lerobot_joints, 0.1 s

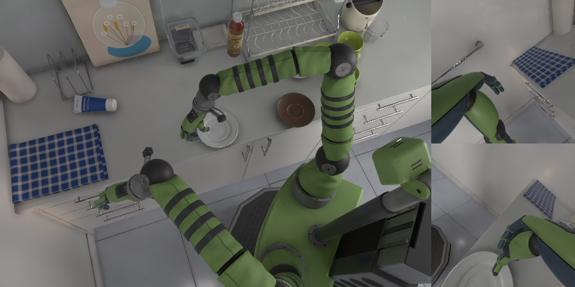R joints 2 16 28 103 -18 52 -23, 530 -100 61, -14 -20 -97, 56 79 -24, 34, tips 15 16 147, 23 65 144, 6 65 144. L joints -43 7 -22 93 -49 70 65, 579 244 206, 0 0 -100, -81 -59 0, 118, tips 15 27 141, 23 -110 144, 6 -110 144. Torso joints 242. Camera 269 350 1177, 16 -36 -92, -90 -44 2
{"right_j1.pos": 2.2, "right_j2.pos": 16.3, "right_j3.pos": 28.5, "right_j4.pos": 103.2, "right_j5.pos": -17.8, "right_j6.pos": 51.9, "right_j7.pos": -22.9, "right_grip.pos": 29, "right_thumb_x.pos": 14.6, "right_thumb_y.pos": 16.1, "right_thumb_z.pos": 146.6, "right_index_x.pos": 22.9, "right_index_y.pos": 65.4, "right_index_z.pos": 143.6, "right_middle_x.pos": 6.0, "right_middle_y.pos": 65.4, "right_middle_z.pos": 143.8, "left_j1.pos": -42.9, "left_j2.pos": 7.2, "left_j3.pos": -22.1, "left_j4.pos": 92.6, "left_j5.pos": -49.1, "left_j6.pos": 70.0, "left_j7.pos": 64.8, "left_grip.pos": 100, "left_thumb_x.pos": 15.1, "left_thumb_y.pos": 27.5, "left_thumb_z.pos": 140.9, "left_index_x.pos": 23.1, "left_index_y.pos": -110.2, "left_index_z.pos": 143.8, "left_middle_x.pos": 6.1, "left_middle_y.pos": -110.3, "left_middle_z.pos": 143.7, "t1.pos": 241.5}

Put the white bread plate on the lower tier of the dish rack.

{"right_j1.pos": 2.3, "right_j2.pos": 16.3, "right_j3.pos": 28.4, "right_j4.pos": 103.7, "right_j5.pos": -17.9, "right_j6.pos": 51.4, "right_j7.pos": -22.9, "right_grip.pos": 29, "right_thumb_x.pos": 14.4, "right_thumb_y.pos": 16.7, "right_thumb_z.pos": 146.5, "right_index_x.pos": 22.8, "right_index_y.pos": 64.7, "right_index_z.pos": 144.1, "right_middle_x.pos": 6.2, "right_middle_y.pos": 65.5, "right_middle_z.pos": 143.7, "left_j1.pos": -42.9, "left_j2.pos": 7.2, "left_j3.pos": -22.1, "left_j4.pos": 92.6, "left_j5.pos": -49.1, "left_j6.pos": 70.0, "left_j7.pos": 64.8, "left_grip.pos": 100, "left_thumb_x.pos": 15.1, "left_thumb_y.pos": 27.5, "left_thumb_z.pos": 140.9, "left_index_x.pos": 23.1, "left_index_y.pos": -110.2, "left_index_z.pos": 143.8, "left_middle_x.pos": 6.1, "left_middle_y.pos": -110.3, "left_middle_z.pos": 143.7, "t1.pos": 241.5}
